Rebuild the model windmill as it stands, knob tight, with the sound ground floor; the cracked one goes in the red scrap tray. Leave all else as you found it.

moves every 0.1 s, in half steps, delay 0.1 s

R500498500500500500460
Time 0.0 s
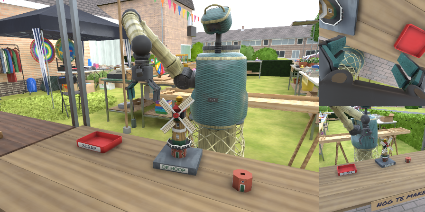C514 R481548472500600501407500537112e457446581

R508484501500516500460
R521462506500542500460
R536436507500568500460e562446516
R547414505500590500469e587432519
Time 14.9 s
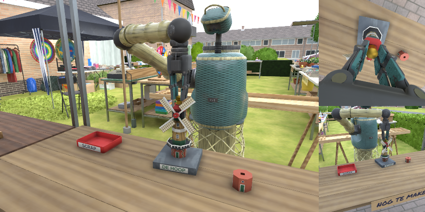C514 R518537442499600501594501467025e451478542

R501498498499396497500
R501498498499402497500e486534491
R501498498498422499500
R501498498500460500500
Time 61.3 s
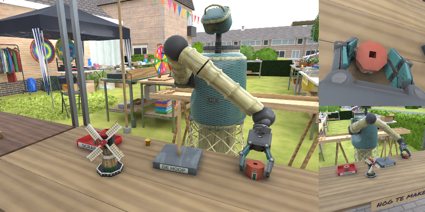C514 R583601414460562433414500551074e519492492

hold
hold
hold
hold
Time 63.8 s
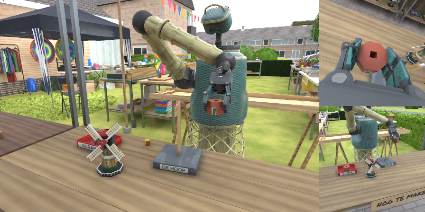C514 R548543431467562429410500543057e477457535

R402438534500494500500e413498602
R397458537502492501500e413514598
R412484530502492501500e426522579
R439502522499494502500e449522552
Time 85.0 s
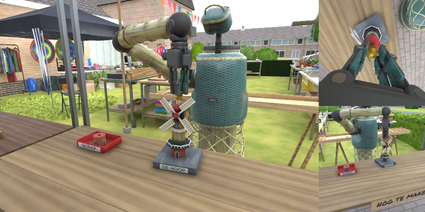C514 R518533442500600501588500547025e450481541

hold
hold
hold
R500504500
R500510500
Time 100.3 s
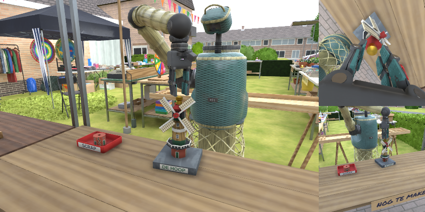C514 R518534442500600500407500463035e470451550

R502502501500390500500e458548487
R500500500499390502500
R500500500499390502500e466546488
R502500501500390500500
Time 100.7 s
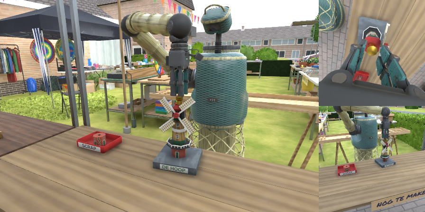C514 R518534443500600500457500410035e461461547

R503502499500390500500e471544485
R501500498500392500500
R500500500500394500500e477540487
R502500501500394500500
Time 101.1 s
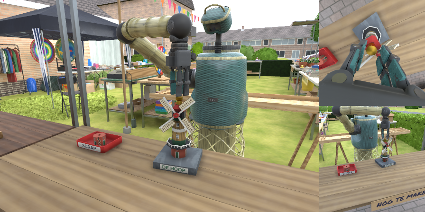C514 R518534442500600500547500412035e454470544

R500502500500394500500e481540489
R502502501500396500500
R500504500500396500500e483538487
R502508501500396500500
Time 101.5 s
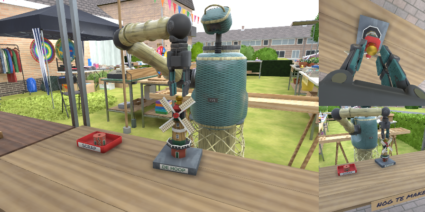C514 R518534442500600500596500473035e450479542

R500514500500400500500e485538488
R502516501500416500500e487536489
R500510500500454500500
R502502501500486500500
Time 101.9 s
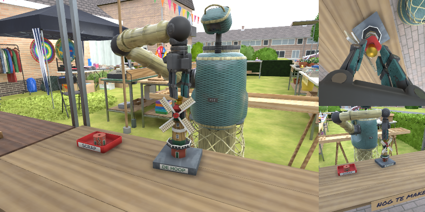C514 R518536442501600500593499538035e447487539

R502498501
hold
hold
hold
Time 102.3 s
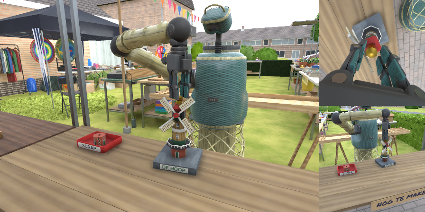C514 R518537442501600500587499549035e447487539

R502500501500500500480
hold
hold
hold
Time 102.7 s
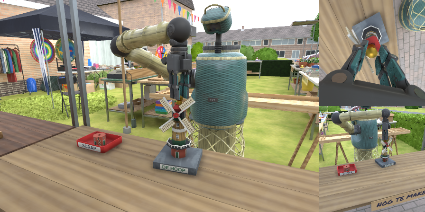C514 R518537442501600500587499549029e447487539

R502500501500512500500
R502500501500548500500
R502500501500582500500e510474508
R502500501500598500500
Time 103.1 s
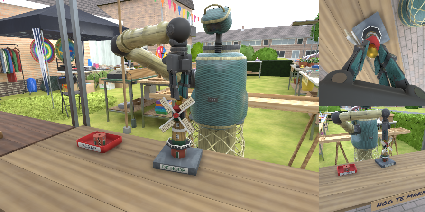C514 R518537442501600500594499535025e448485540

R502500501500602500500e512470509
R502500501500604500500
R502500501500604500500e516466510
R503500499500604500500
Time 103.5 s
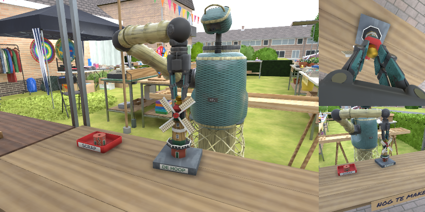C514 R518537442500600500592500460025e450478542

R503500499500604500500e520466509
R502500501501606498500
R502500501501608498500e524462511
R502500501500610500500
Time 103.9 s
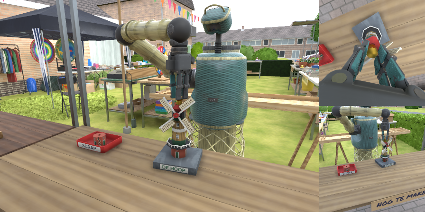C514 R518537442500600500545500411025e454471544

R503500499502610501500e529458508
R503498499502608501500
R503498499501610498500e534456511
R503498499501612498500
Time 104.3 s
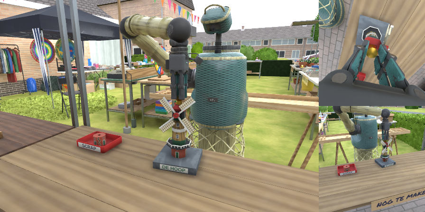C514 R518537442500600500455500411025e461461547

R503498499503612499500e543456510
R503498499502614501500
R503498499500614500500e552452510
R503498499500616500500
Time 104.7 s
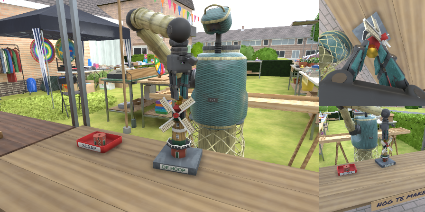C514 R518537442500600500406500465025e471451549

R503498499500616500500e563452508
R503498499500614500500
R503498499500614500500
R503498499500614500500e580456504
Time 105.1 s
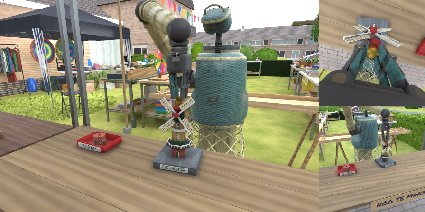C514 R518537443501600500419500558025e484441551

R503498499500614500500
R501500498502614501500e589464501
R501500498502616501500
R501500498502616501500e598472495
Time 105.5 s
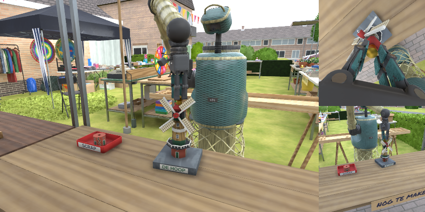C514 R518537443501600500493500600025e501432552

R501500498502614501500
R501500498502614501500e603484491
R501500498502614501500
R501500498502610501500e603498487
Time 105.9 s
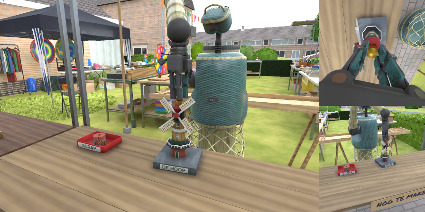C514 R518537443501600500564499577025e523427551

R501500498502604501500
R501500498502582501500
R501500498499542502500
R501500498499512502500
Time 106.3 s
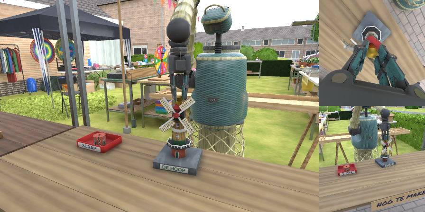C514 R518537443501600500600499501025e543427548

hold
hold
R501500498499498502510
hold
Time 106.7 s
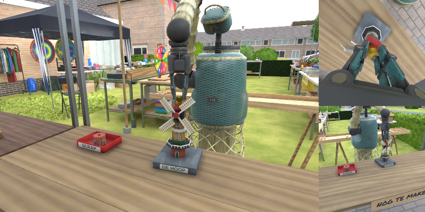C514 R518537443501600500600499495025e545427548

hold
hold
R502496501502484501500e480496503
R500488500502448501500
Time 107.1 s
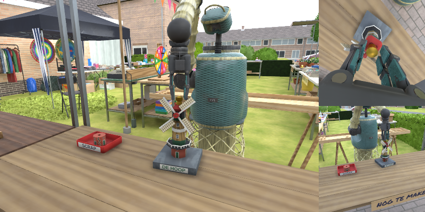C514 R518537442500600500600500497035e545427548

R499486502500414500500
R499488502500396500500e403498520
R500492500500388500500e392504516
R500496500500384500500e393512512
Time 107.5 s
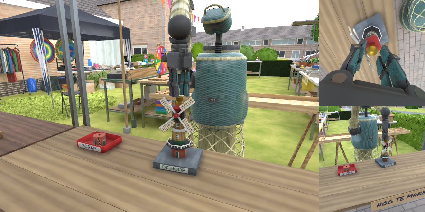C514 R518535442500600500581500559035e530426551

R500498500500384500500
R502500501500384500500e399524503
R502500501500384500500
R500500500500384500500e404534499
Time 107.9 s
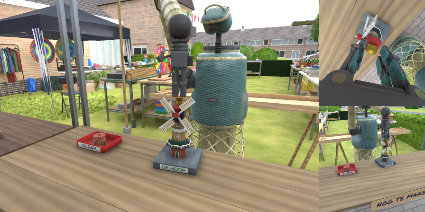C514 R518534442500600500505500600035e507429553

R500498500500384500500
R500500500500384500500e415544494
R502502501500384500500
R500500500500384500500e424550491
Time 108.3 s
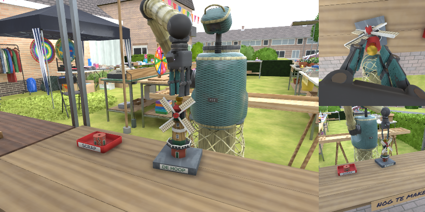C514 R518534442500600500426500567035e488437552

R502498501500384500500
R500500500500384500500e438550488
R502500501500386500500
R500502500500388500500e447550487
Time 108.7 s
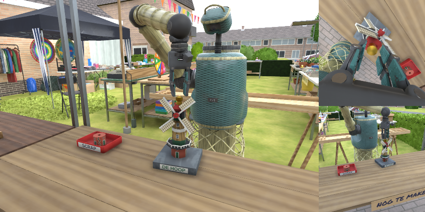C514 R518534443500600500401500485035e473448551

R502502501500390500500
R501500498500388500500e458548487
R503500499499388502500
R502500501499390502500e464546487
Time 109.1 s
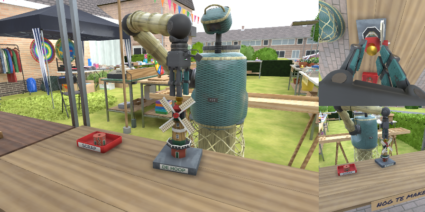C514 R518534442500600500447500416035e463459548

R500500500500390500500
R500502500500392500500e471546487
R500502500500394500500
R502502501500394500500e477540487
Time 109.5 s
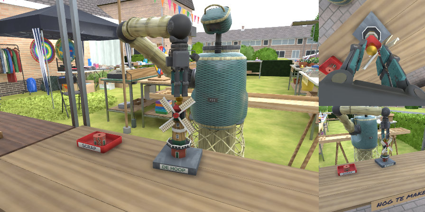C514 R518534442500600500526500403035e456468545

R502504501500394500500
R500512500500398500500e480542486
R502516501500402500500e481542487
R500514500500430500500e488528491
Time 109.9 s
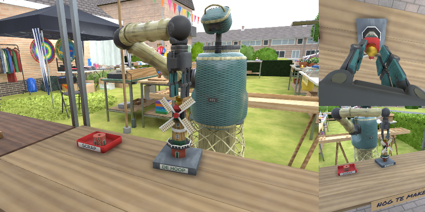C514 R518536442500600500587500450035e451477542

R503506499500470500500e495512496
hold
R502500501500500500500
hold
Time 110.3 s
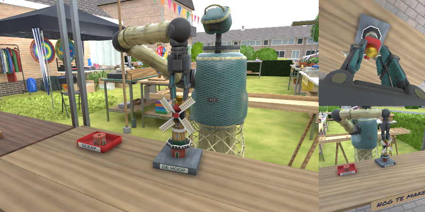C514 R518537442500600500596500471035e449481541

R500500500
R501500498500500500480
hold
hold
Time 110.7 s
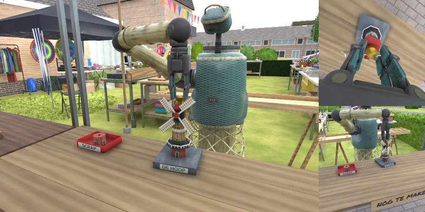C514 R518537442500600500596500471029e449481541

hold
hold
R502500501500526500500
R502500501500564500500e508480507
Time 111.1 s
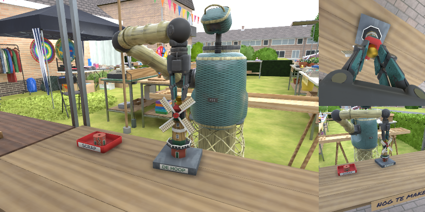C514 R518537442500600500595500469025e449481541

R503500499500590500500
R503500499500600500500e518466509
R503500499500604500500
R503500499500606500500e522462510
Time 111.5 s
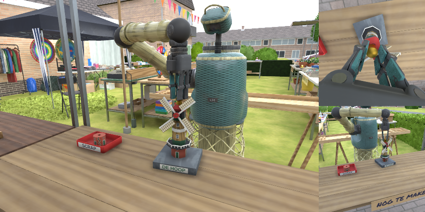C514 R518537442500600500562500422025e452475543

R503500499500608500500
R503500499500608500500e526460510
R503500499502610501500
R503500499503610499500e533456510
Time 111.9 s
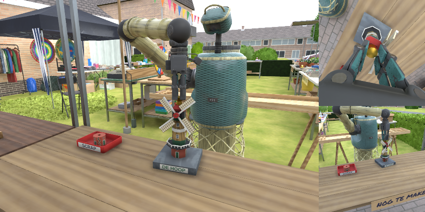C514 R518537442500600500476500403025e457466545

R503500497500610500500
R503500497500610500500e539456510
R503500497500612500500
R501498496500614500500e547452511
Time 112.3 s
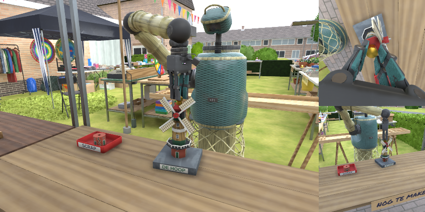C514 R518538443500600500417500444025e465457548

R501498498500614500500
R501498498500614500500e559450509
R501498496500616500500
R501498496500616500500e572452507
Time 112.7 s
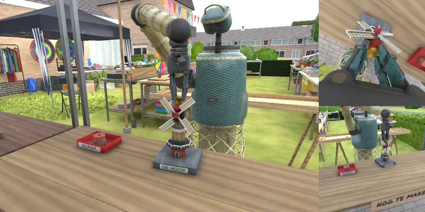C514 R518538443501600500407500537025e476446550

R501498498500616500500
R501498498500616500500e581454504
R501498498502616501500
R501498498502616501500e594462500
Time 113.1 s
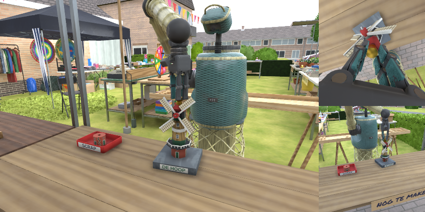C514 R518538443501600500469500595025e492436552

R501498498501616503500e596468499
R501498498501616503500
R501498498502618501500e606476494
R501498498500618500500
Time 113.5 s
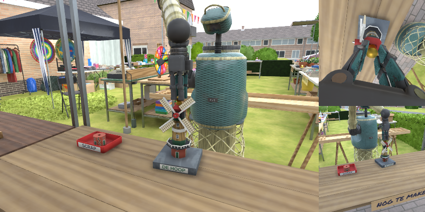C514 R518538443501600500553499585025e512429552

R501498498500616500500e607488488
R501498498501608503500
R501498498501596503500e592502487
R501498498499562502500
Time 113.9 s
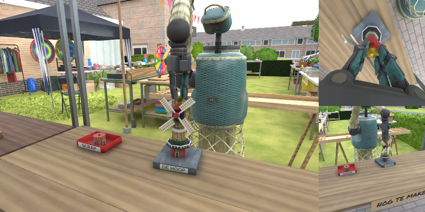C514 R518538443501600500598499517025e534426549

R501498498499524502500
hold
hold
R501498498500502500511
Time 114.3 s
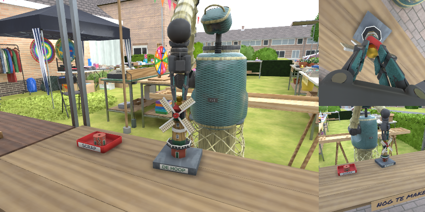C514 R518538443500600500600500499025e541427548

hold
R501500498500500500500
hold
R499490502500496500500
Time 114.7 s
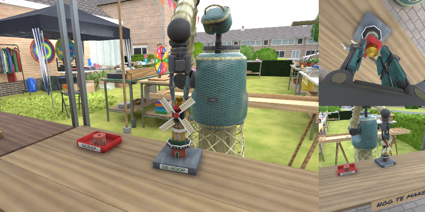C514 R518538442500600500600500499036e541427548

R501470503500492500500
R504446506500484500540
R508424514500476500540e486480539
R515418529500470500540e484472556
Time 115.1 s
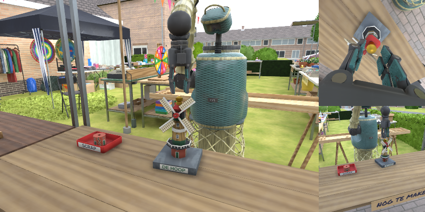C514 R518529443500600500600500508048e540425551

R524428551500466500540e487468570
R535442566500466500532e492468580
R538448571500466500500e492470585
R535454568500470500500e493476576
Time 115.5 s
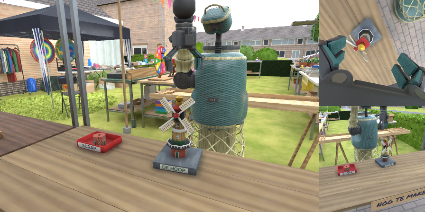C514 R524514455500600499595500532112e538419566

R527464553502476501500e482484560
R517478534502484501500e474492537
R508492514e479496516
Re491500501
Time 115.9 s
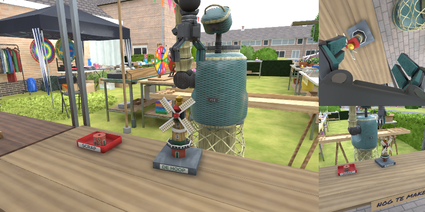C514 R529508464499600499588501547112e535415580

hold
hold
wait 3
R500502500
hold
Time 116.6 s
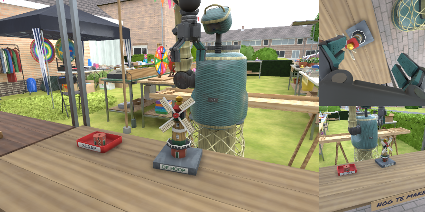C514 R529508465500600500588500547112e533415580

hold
hold
hold
hold
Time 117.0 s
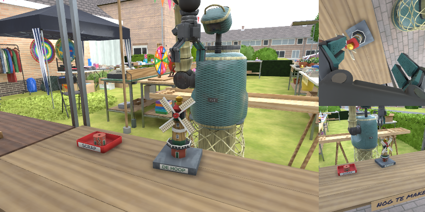C514 R529508465500600500588500547112e533415580

hold
hold
hold
hold
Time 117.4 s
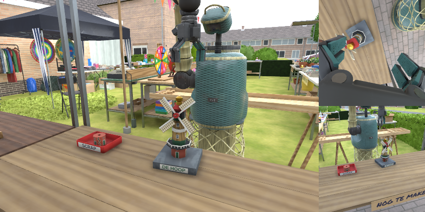C514 R529508465500600500588500547112e533415580

done
